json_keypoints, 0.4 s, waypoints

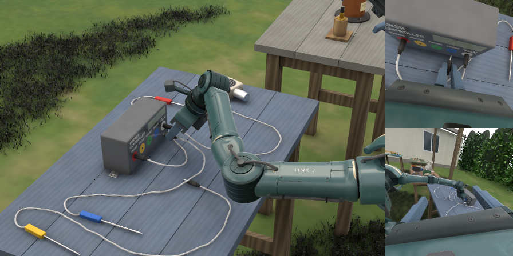R 405 -115 350, 9 99 -7, 91 -6 42, 110. L 657 300 56, 52 22 -83, 38 -93 -1, 10. Base. Camera -410 1193 991, 62 -56 -55, -68 -74 -1
{"right": {"points": [393.9, -233.8, 358.3, 346.3, -111.0, 322.7, 464.1, -118.3, 377.2]}, "left": {"points": [594.7, 274.0, 154.8, 662.8, 286.1, 55.6, 651.4, 314.1, 55.8]}, "base": [0.0, 0.0, 0.000]}

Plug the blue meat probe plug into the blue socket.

{"right": {"points": [393.8, -233.8, 358.4, 346.2, -111.0, 322.8, 464.0, -118.3, 377.3]}, "left": {"points": [600.3, 278.9, 154.5, 667.2, 294.3, 55.5, 659.5, 313.0, 55.3]}, "base": [-0.5, 0.0, 0.000]}
